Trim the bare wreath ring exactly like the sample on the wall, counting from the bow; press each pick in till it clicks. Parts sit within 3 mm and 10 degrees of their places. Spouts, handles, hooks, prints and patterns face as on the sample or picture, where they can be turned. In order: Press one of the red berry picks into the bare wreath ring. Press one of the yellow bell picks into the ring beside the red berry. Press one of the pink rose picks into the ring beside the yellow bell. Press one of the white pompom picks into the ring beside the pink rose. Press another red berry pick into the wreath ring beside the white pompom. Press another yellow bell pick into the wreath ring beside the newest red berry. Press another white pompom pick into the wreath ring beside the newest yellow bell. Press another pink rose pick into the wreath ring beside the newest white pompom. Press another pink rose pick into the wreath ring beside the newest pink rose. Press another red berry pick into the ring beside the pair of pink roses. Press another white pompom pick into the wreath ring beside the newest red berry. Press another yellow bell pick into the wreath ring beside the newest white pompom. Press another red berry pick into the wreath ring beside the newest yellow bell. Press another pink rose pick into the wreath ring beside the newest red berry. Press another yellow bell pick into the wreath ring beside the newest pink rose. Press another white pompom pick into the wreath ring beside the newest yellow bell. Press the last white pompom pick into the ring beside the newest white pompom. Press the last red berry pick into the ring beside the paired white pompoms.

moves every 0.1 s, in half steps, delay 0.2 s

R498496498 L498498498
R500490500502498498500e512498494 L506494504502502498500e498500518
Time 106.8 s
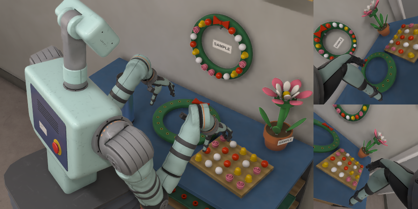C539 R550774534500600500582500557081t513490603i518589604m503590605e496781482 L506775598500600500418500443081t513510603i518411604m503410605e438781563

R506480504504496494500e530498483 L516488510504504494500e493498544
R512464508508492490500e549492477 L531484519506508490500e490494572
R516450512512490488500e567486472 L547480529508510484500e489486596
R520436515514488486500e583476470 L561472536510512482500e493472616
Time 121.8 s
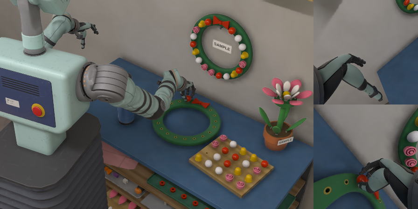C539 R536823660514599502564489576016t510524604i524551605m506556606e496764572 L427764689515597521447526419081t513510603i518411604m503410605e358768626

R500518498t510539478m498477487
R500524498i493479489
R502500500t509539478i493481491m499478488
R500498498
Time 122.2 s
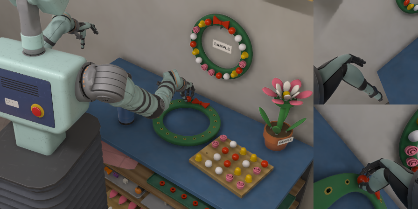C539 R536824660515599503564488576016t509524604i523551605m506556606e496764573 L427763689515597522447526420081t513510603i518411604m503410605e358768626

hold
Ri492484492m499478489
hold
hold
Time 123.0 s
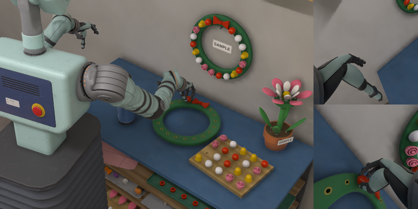C539 R536823660514599502564490576016t509524604i524550605m504556606e495765572 L427764690515597521447526419081t513510603i518411604m503410605e358768626

R500482498t501499499i502501499m500502499
R500468494t500499499i501502499m500502499
R499456478500504498500t502495500i500509500m501506500
R501454456498510496500t502490501i497514501m501511500
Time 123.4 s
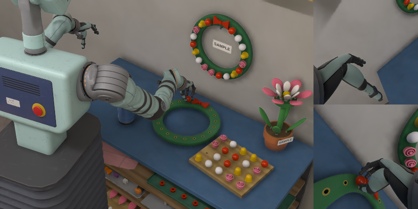C539 R536820660514599502564489576020t509522603i527550604m504558605e496765570 L428764690515597521447526419081t513510603i518411604m503410605e358768626

R502464430494512496500t503489501i496516501m501511500
R504478410494514496500m501507500
R503488400494514496500t501496500i497505500m501502500
R503494396494514496500i497502500
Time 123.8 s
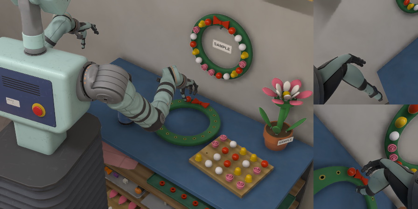C539 R537813646517599498570490571044t512511604i524567605m505569605e494773558 L427764690515597521447526419081t513510603i518411604m503410605e358768626

R503498398494514496500e484526426
R503500398494516496500e484520428
R503500398492516496500
R505500398492514494500
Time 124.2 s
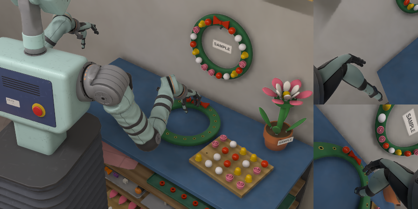C539 R538812624519598493577490563046t512510604i521568605m506569605e490779541 L428764690515597521447526419081t513510603i518411604m503410605e358768626

R505500398494514494500
R503500398494514496500
R503500398494514496500e478502431
R503502398494514496500e480498431
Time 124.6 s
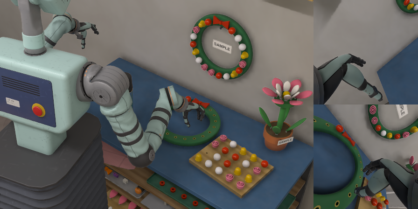C539 R539812601521597486582490556046t512510604i521568605m506569605e484782525 L428764690515597521447526419081t513510603i518411604m503410605e358768626

R503504400494514496500e478494433
R505508404494514496500e476490437
R504516420494514496500e481490451
R500520442494512496500
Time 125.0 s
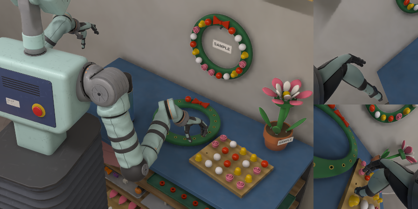C539 R540814579522596480588490547046t512510604i521568605m506569605e479780509 L428764690515597521447526419081t513510603i518411604m503410605e358768627

R501518466
R500514486498504498500
R498508494
hold
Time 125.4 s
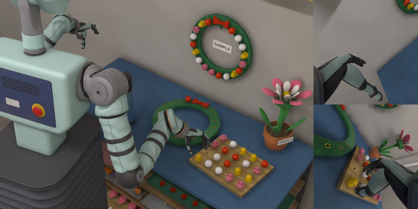C539 R540818570523594476590489542046t512510604i521568605m506569605e477779504 L428764690515597521447526419081t513510603i518411604m503410605e358768627

hold
hold
R500508500t501506500i499495500m500495500
R500520500
R500524498i500495500m500495500
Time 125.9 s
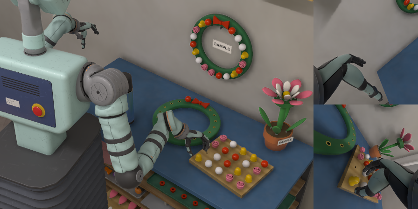C539 R540819570523594476590489542046t512510604i521568605m506569605e477779504 L428764690515597521447526419081t513510603i518411604m503410605e358768627

R498520498t500504500i500496500m500495500
R498512498t500504500i500496500m500495500
R498506500i500496500m500495500
Rt500503500i500496500m500495500
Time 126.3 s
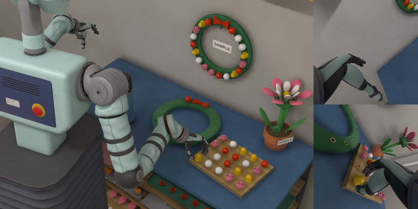C539 R540824570523594476590489542032t513517604i520561605m506561605e477779504 L428764690515597521447526419081t513510603i518411604m503410605e358768627

Rt500504500i500496500m500495500
Ri500496500m500495500
Rt500504500i500497500m500495500
Rt500504500i500496500m500495500
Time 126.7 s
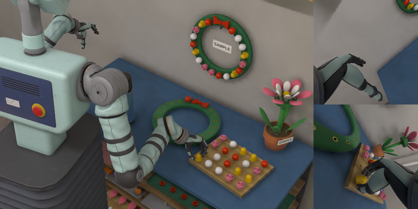C539 R540825570523594476590489542024t513520604i520557605m506556605e477779504 L428764690515597521447526419081t513510603i518411604m503410605e358768627

Rt500504500m500499500
R500494498t499499500i500496500
R500490498t499501500i500500501m500498499
R498478498t500509498i499498500m500494498
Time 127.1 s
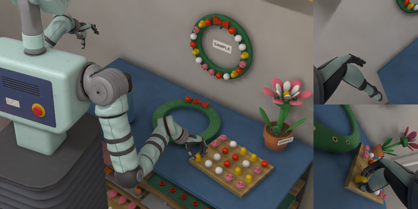C539 R540825570523594476590489542019t513522605i520554605m506554606e477779504 L428764690515597521447526419081t513510603i518411604m503410605e358768627

R498466500t502519495i499494498m499490497
R496450512500494500500t502524492i498490496m499488495
R493440530500486500500t502522492e518500512
R490448558500482500500t502522491i499490496m499487494e527504531
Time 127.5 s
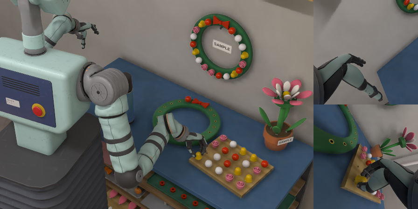C539 R540820571523594476590489542016t513524604i520553605m505552606e476780505 L428764690515597521447526419081t513510603i518411604m503410605e358768627

R484464586500480500500t502522492e526510557
R483478599500480500500e524510571
R481486603500480500500e524508571
R481492603500480500500e524502573
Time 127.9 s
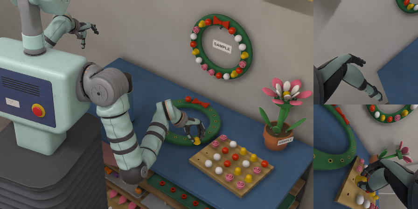C539 R538810589526594480582489556015t513525604i520552605m504552606e482781515 L428764690514597521447526419081t513510603i518411604m503410605e358768627

R483496601502480500500e524498571
R483496601502480500500e524494571
R481496601500478500500e524492573
R481496601502478500500e522486573
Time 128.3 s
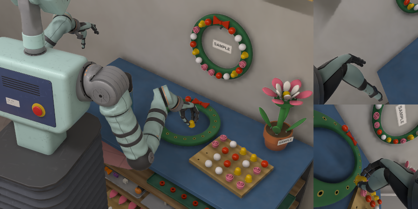C539 R534809609529594483574489566015t513525604i520552605m504552606e487781532 L428764690514597521447526419081t513510603i518411604m503410605e358768626

R483496601502480500500e522482573
R483496601502480500500
R481500601502480500500
R481504601502478500500
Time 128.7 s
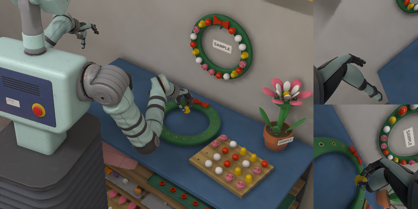C539 R530809632531594487563489577015t513525604i520552605m504552606e491777548 L428764690514597521447526419081t513510603i518411604m503410605e358768626

R483508597502478502500
R486516578502482502500
R489522554502484500500
R495522528502490500500
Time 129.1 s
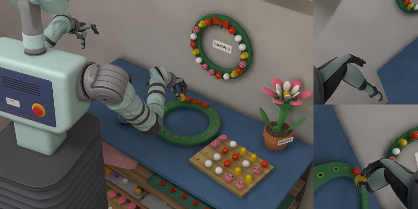C539 R527811654533594493550489586015t513525604i520552605m504552606e493770565 L428764690514597521447526419081t513510603i518411604m503410605e358768626

R498518506502496502500
R498510498
R498500498500498500500
hold
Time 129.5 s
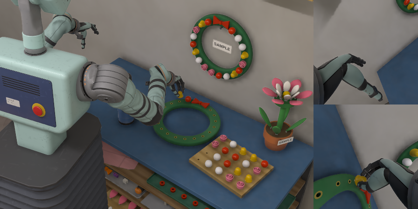C539 R526816660533594495545489589015t513525604i520552605m504552606e494768568 L427764690515597521447526419081t513510603i518411604m503410605e358768626

hold
Rt501522492i498490497
hold
R500498496
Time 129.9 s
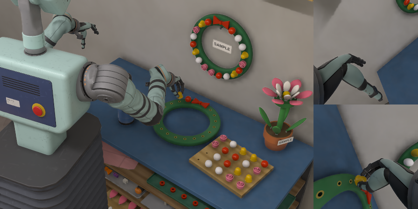C539 R526816660533594495544489589015t513525604i520552605m504552606e494768568 L427764690515597521447526419081t513510603i518411604m503410605e358768626

hold
hold
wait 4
R498502496
R496508496
